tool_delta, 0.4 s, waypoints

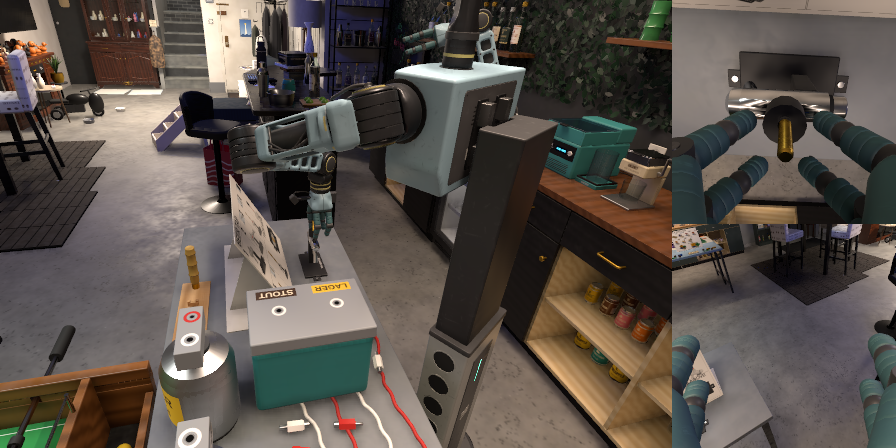R 251 97 1403, -90 35 25, 29 7 95, 112, tips 19 -66 131, 19 66 131, -19 66 131, -19 -66 131. L -26 598 1032, 0 100 0, -29 0 96, 38, tips 18 27 131, 19 -27 131, -19 -19 130, -19 19 130. Base. Camera 735, 2 49 87, 100 -4 0

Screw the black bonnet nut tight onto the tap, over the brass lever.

R500500500500500500500 L509516501501500385499t500499500i500500500m500493501r500506501 B500500500
